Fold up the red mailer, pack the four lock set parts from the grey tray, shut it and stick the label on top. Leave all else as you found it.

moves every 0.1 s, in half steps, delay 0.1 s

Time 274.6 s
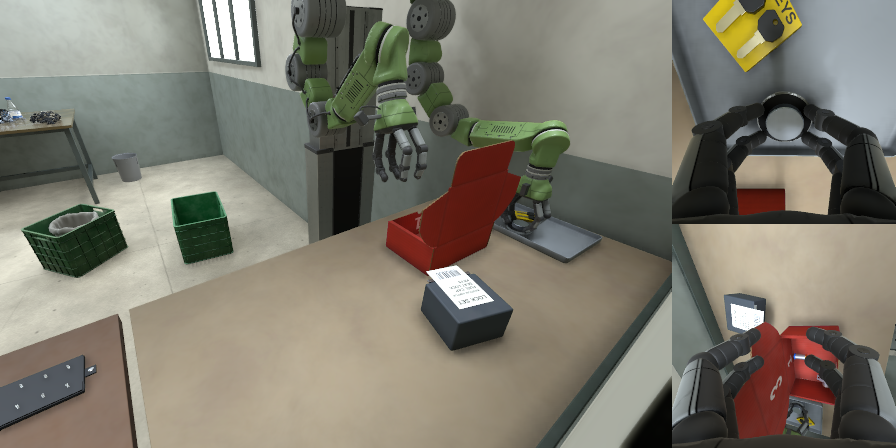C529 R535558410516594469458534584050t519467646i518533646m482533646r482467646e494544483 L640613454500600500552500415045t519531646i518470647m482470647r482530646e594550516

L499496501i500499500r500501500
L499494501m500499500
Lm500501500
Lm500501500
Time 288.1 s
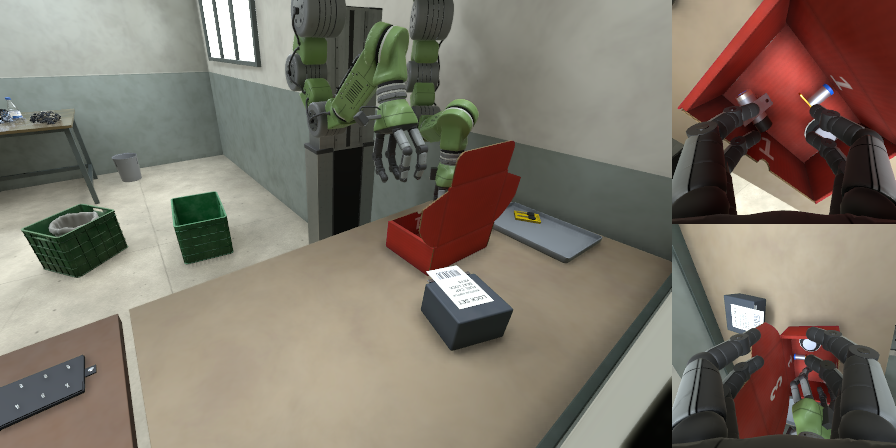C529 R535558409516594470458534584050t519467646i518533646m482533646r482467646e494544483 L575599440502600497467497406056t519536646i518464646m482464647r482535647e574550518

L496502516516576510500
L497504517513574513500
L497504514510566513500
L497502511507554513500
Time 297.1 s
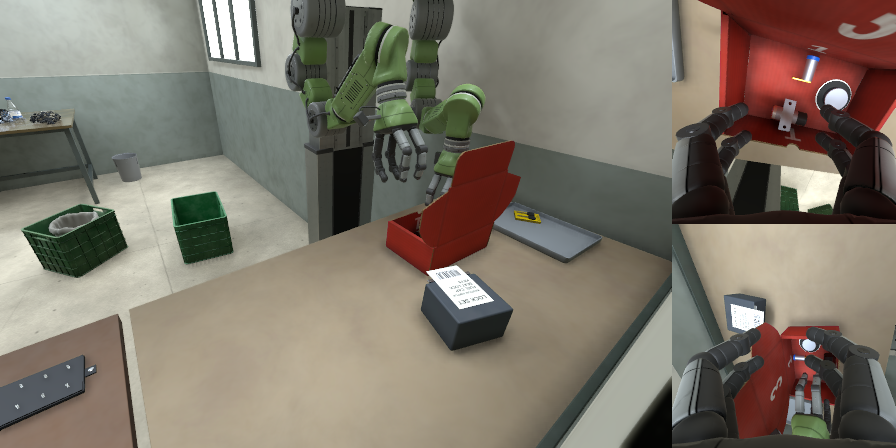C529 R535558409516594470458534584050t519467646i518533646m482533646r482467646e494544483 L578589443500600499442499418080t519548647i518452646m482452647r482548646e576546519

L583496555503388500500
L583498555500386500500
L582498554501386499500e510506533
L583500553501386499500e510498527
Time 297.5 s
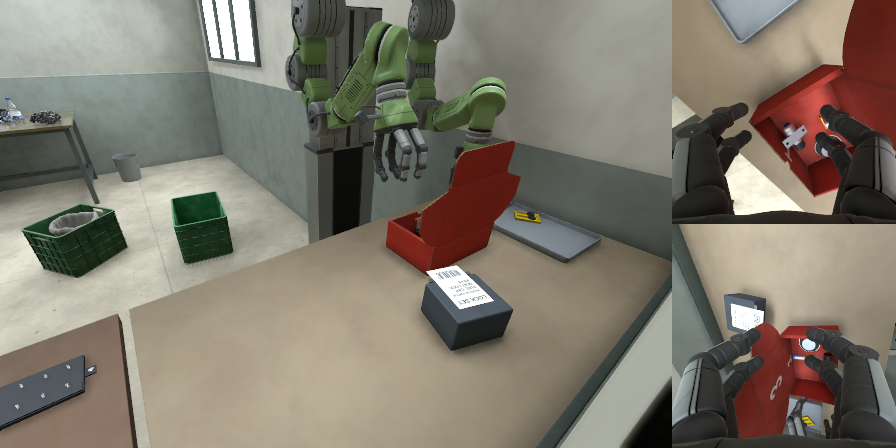C529 R535558410516594469458534584050t519467646i518533646m482533646r482467646e494544483 L594588453499600499510499400080t519548647i518452646m482452647r482548646e578548525

L585502548501386499500e511500520
L586508547501386499500e513508510
L588514540501388499500
L590520531501388499500
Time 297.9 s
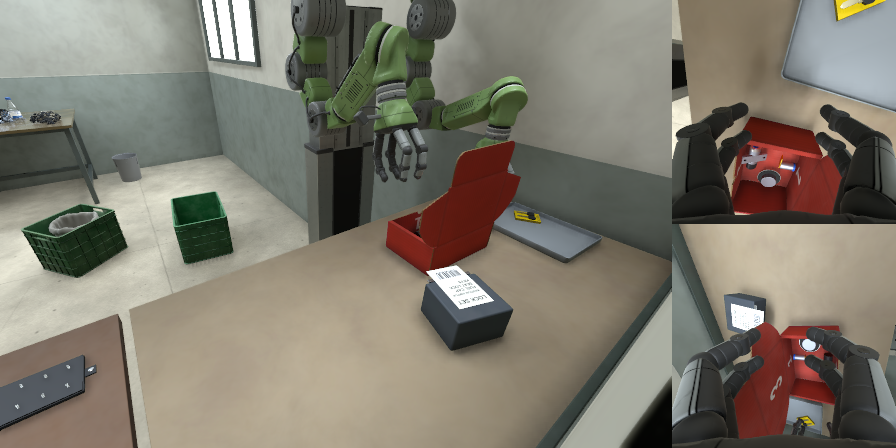C529 R535558410516594469458534584050t519467646i518533646m482533646r482467646e494544483 L613589464500600500586500449080t519548647i518452646m482452647r482548646e581550529

L592524524501388499500
L592526521500388500500
L592526521499386499500
L589524524500388497500
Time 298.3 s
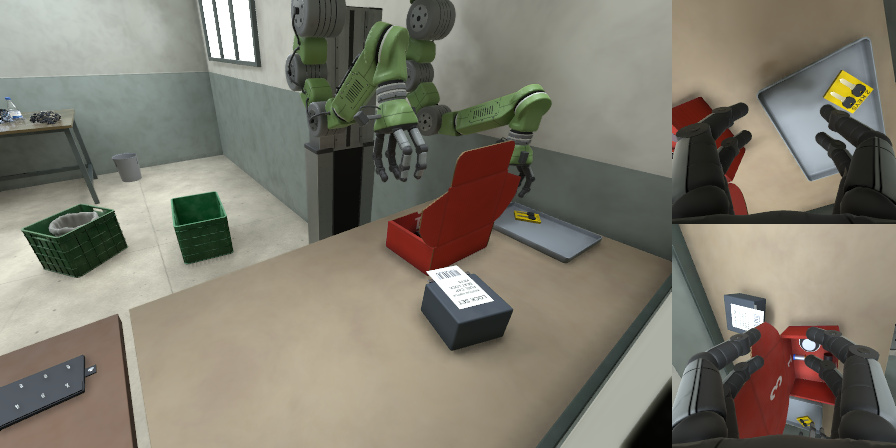C529 R535558410516594469458534584050t519467646i518533646m482533646r482467646e494544483 L630593468499600500598501518080t519548647i518452646m482452647r482548646e586553527

L583522524501394499500
L576520520501404499500
L558516516500426497500
L540510511500450497500
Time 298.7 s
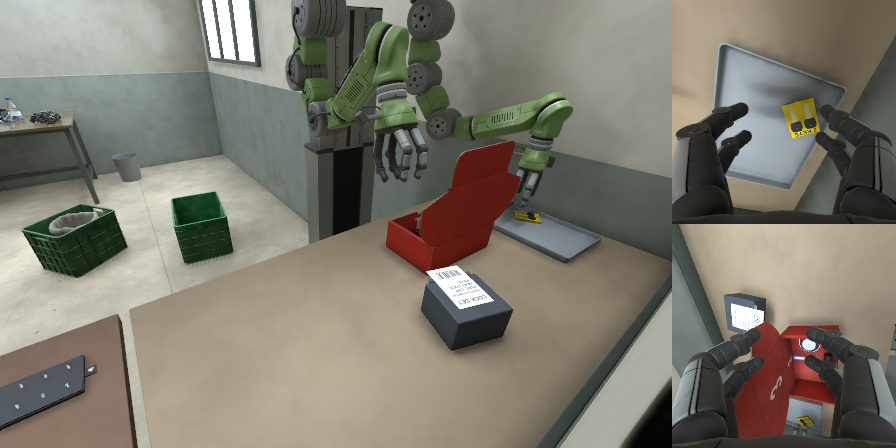C529 R535558410516594469458534584050t519467646i518533646m482533646r482467646e494544483 L649599473499600500558500581080t519548647i518452646m482452647r482548646e594555523

L518504507499474499500
hold
hold
L497496500
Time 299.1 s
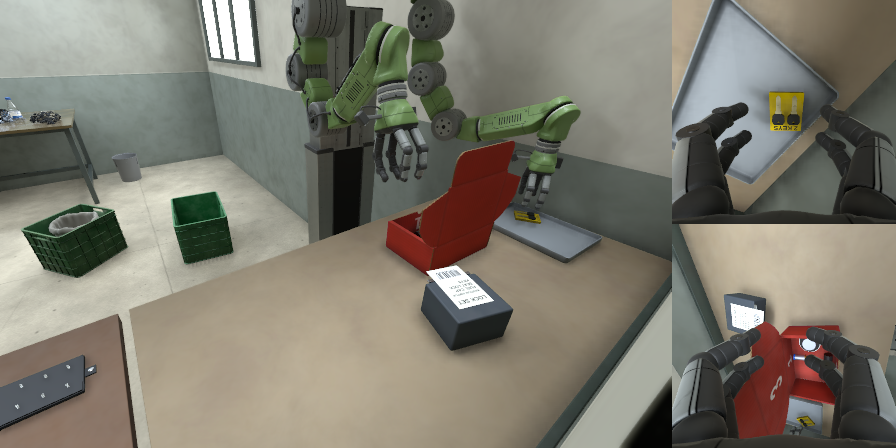C529 R535558410516594469458534584050t519467646i518533646m482533646r482467646e494544483 L654600474500600500537500593080t519548647i518452646m482452647r482548646e597555523

L499500499t500497500i500503500m500502500r500497500
L499510499500500500500t500495500i500505500m500505500r500494500
L497522500i500505500
L497528500t500496500i500505500m500505500r500495500
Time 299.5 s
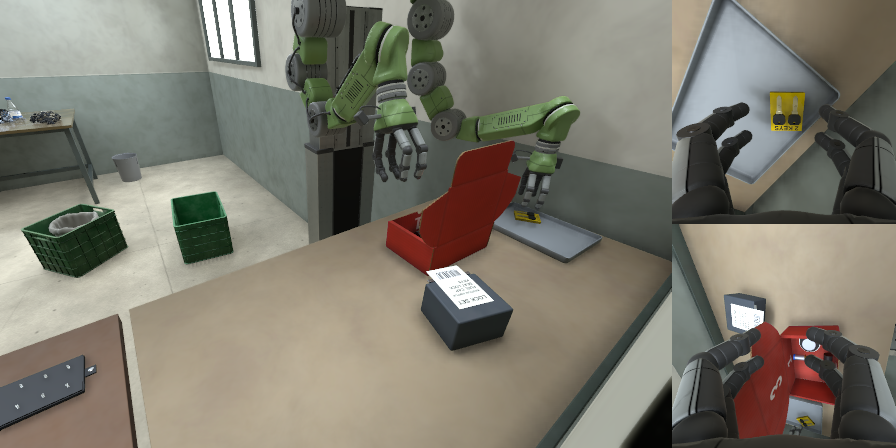C529 R535558410516594469458534584050t519467646i518533646m482533646r482467646e494544483 L654602474500600500538500593074t519545647i518455646m482455647r482544646e596556523

L497528500t500499500
L497528500t500494500i500509500m500508500r500491500
L499526499t500499500i500502500m500502500r500498500
L497526500t500499500i500499500r500501500
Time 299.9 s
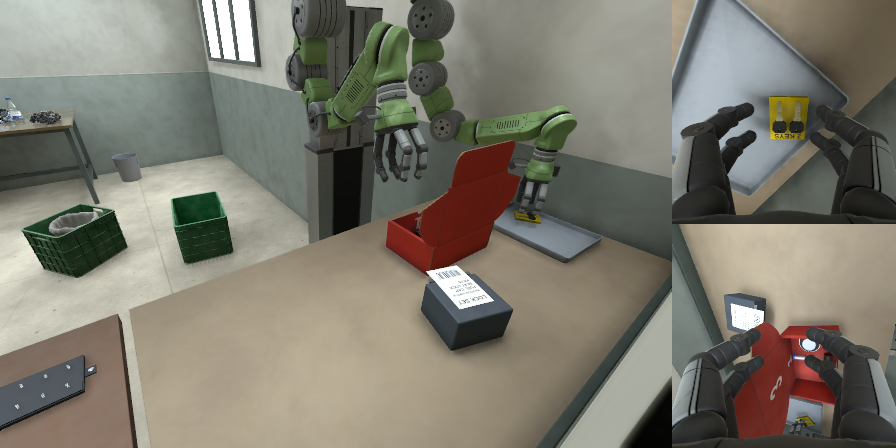C529 R535558410516594469458534584050t519467646i518533646m482533646r482467646e494544483 L654608474500600500538500593063t519540647i518461646m482461647r482538646e596557523

L499522501i500497500m500498500
L499522504m500498500
L500518503
L497512500
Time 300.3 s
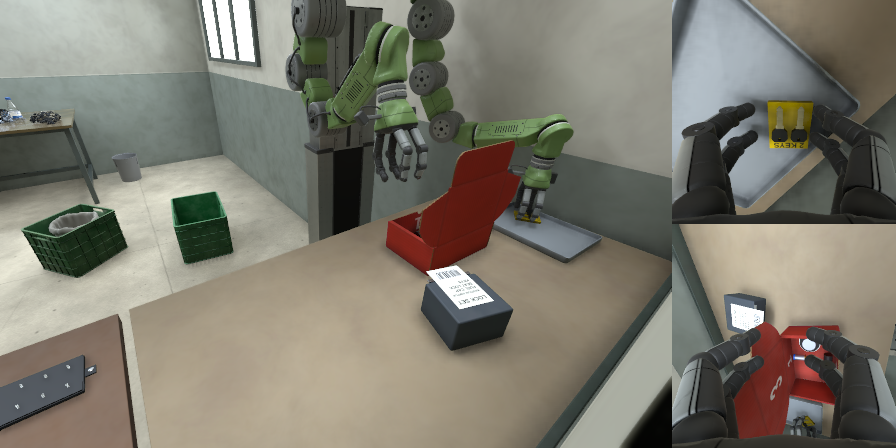C529 R535558410516594469458534584050t519467646i518533646m482533646r482467646e494544483 L654613474500600500538500593065t519540647i518460646m482460647r482540646e596557524

L497504497
L496500493
L494500491
L494502494
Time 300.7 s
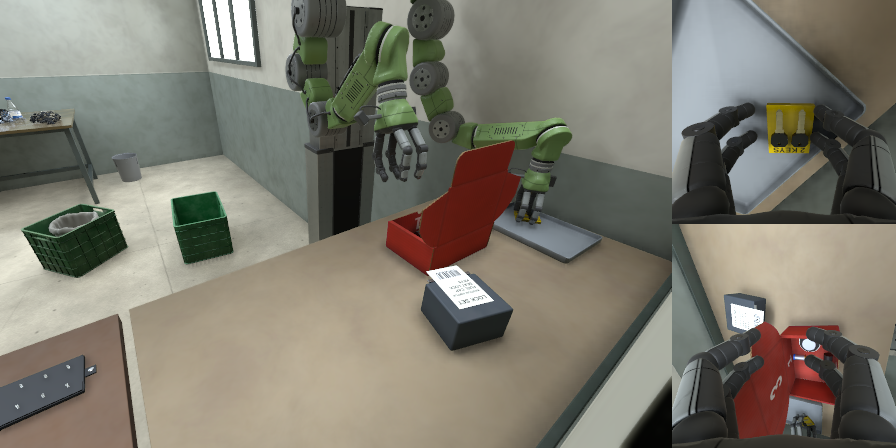C529 R535558410516594469458534584050t519467646i518533646m482533646r482467646e494544483 L654615473500600500538500593065t519541647i518459646m482459647r482541646e596557523

L499504499
L499506501
L500504503
hold
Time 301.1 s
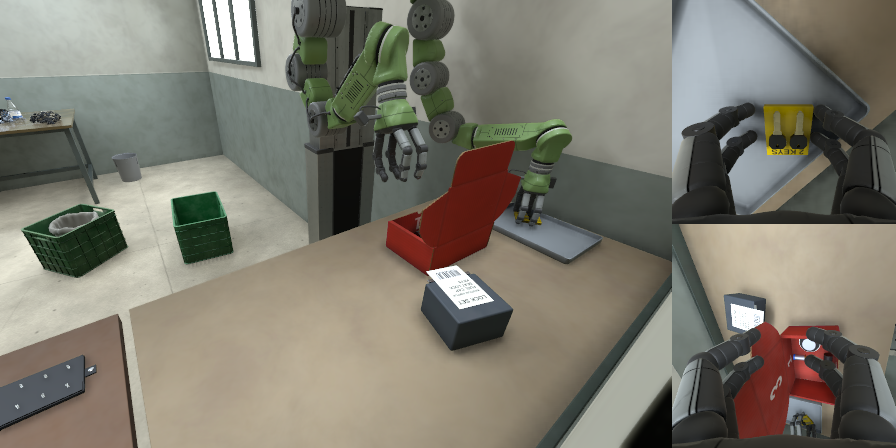C529 R535558410516594469458534584050t519467646i518533646m482533646r482467646e494544483 L653615472500600500538500593065t519541647i518459646m482459647r482541646e596557523

hold
hold
L499502501t500494500i500506500m500506500r500494500
L501502501t500489500i500511500m500511500r500489500
Lt500493500i500507500m500508500r500492500
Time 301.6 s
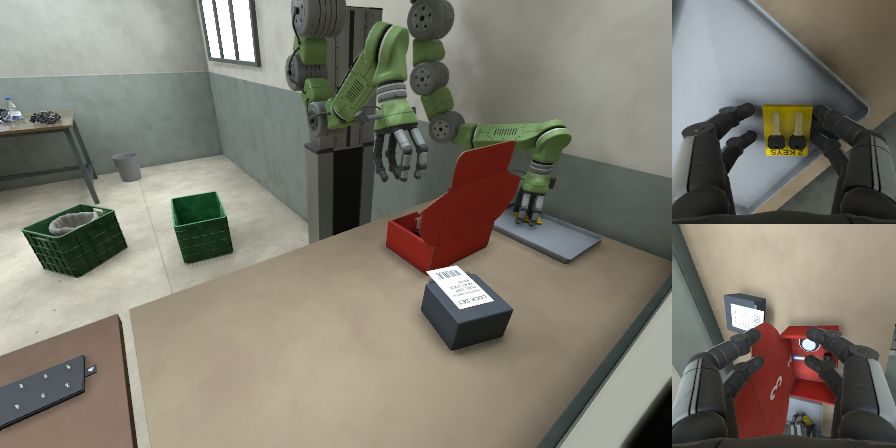C529 R535558410516594469458534584050t519467646i518533646m482533646r482467646e494544483 L653616472500600500538500593064t519540647i518460646m482459647r482540646e595557523

L499504501t500496499i500507499m500507499r500493499
L499504501t500494498i500512498m500510498r500490498
Lt500491498i500516497m500514497r500485497
Lt500491498
Lm500512498
L497500503
L497486503
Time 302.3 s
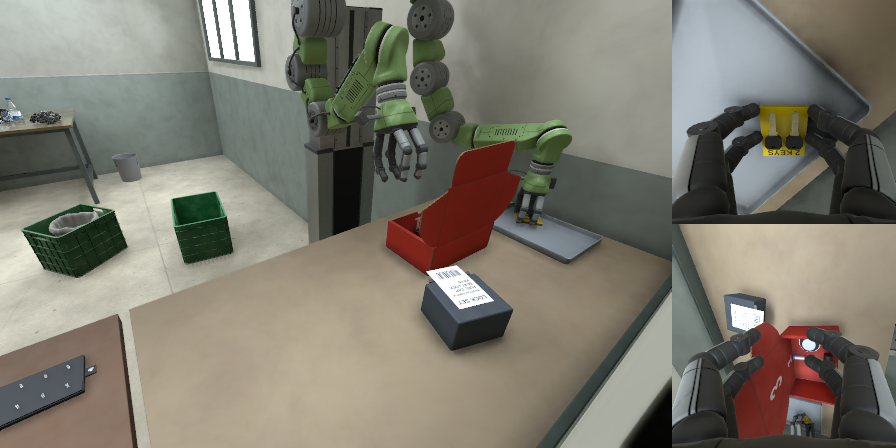C529 R535558410516594469458534584050t519467646i518533646m482533646r482467646e494544483 L654616472500600500538500593051t519533646i518466646m482467646r482534646e596557523

L497472503r500487498
L499460501
L494458500
L484462499501512499500
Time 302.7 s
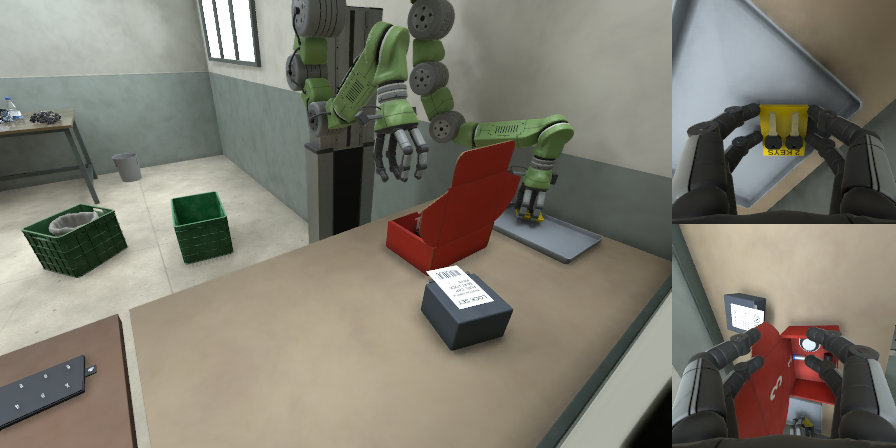C529 R535558410516594469458534584050t519467646i518533646m482533646r482467646e494544483 L654611472500600500538500593051t519533646i518466646m482467646r482534646e596557523

L476464499501526499500
L459462496501546499500
L443460494501564499500
L432458491503576500500
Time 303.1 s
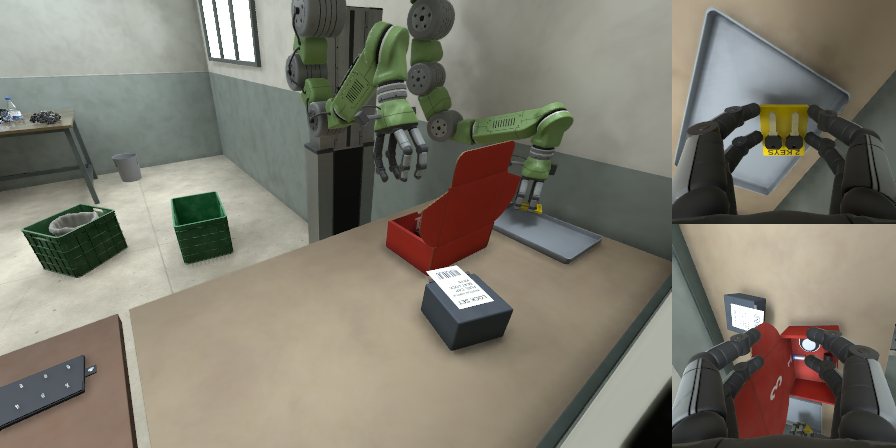C529 R535558410516594469458534584050t519467646i518533646m482533646r482467646e494544483 L649603471501600500554499584051t519533646i518466646m482467646r482534646e593556524

L429456491503578500500
L428456493504580499500
L428460490504580499500
L429468483504580501500
